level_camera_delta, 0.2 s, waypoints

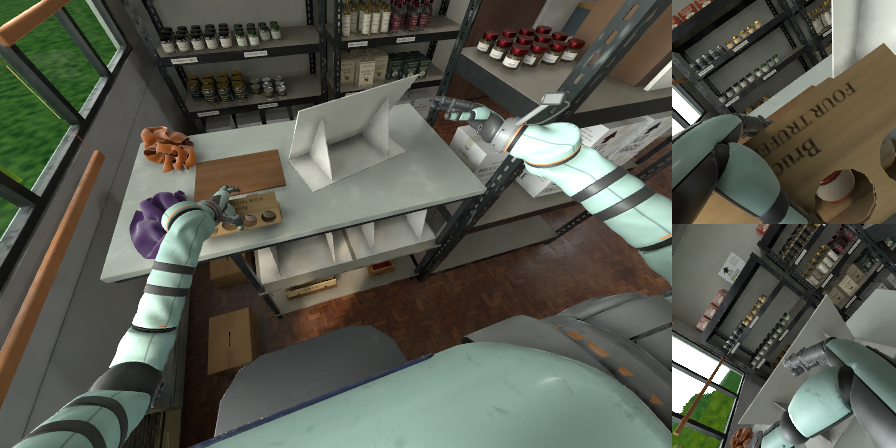R 222 247 462, -99 -10 13, 11 22 97, 81, tips 13 -10 103, 18 89 104, 3 90 105. L -273 523 414, 17 94 31, 26 26 -93, 81, tips 14 16 101, 22 -99 99, 4 -107 101. Base. Camera 585, 1 82 57, 100 -1 0

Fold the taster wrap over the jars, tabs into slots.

R500500500500500500500 L505474481507501499500t500500500i501500500m500501500 B500500500
